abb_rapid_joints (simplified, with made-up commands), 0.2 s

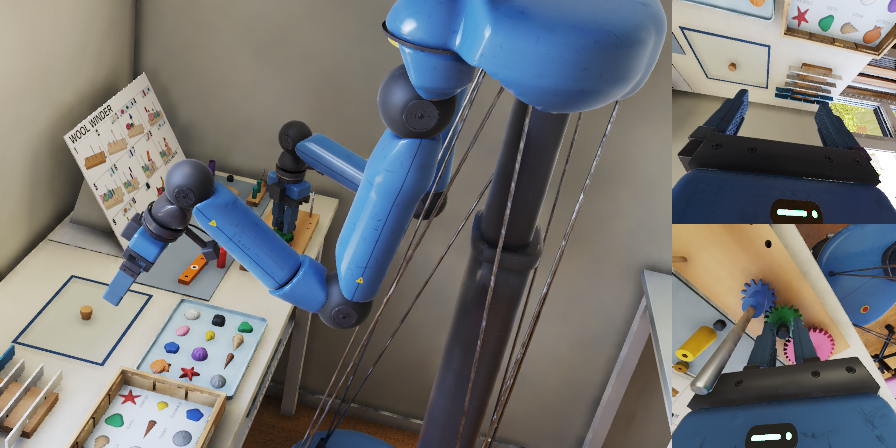R joints 18 -12 112 0 -100 -78, 347 -301 65, 0 0 -100, -87 50 0, 26. L joints 13 2 129 6 -106 -10, 482 285 247, 43 0 -90, 0 100 0, 94. Torso joints 706. Base. Camera 31 1371 1071, 10 -86 -50, -97 -20 15
T_ROB_R: MoveAbsJ [17.9,-12.0,112.5,0.1,-100.4,-77.9], v10, fine, tool0;
T_ROB_R: g_MoveTo 25.9;
T_ROB_L: MoveAbsJ [12.7,2.2,128.9,5.6,-106.4,-10.1], v10, fine, tool0;
T_ROB_L: g_MoveTo 94.0;
Set_torso [705.8];
Set_base [0.0,0.0,0.0];

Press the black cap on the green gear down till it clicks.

T_ROB_R: MoveAbsJ [17.9,-11.7,114.1,0.1,-102.3,-77.9], v60, fine, tool0;
T_ROB_R: g_MoveTo 31.9;
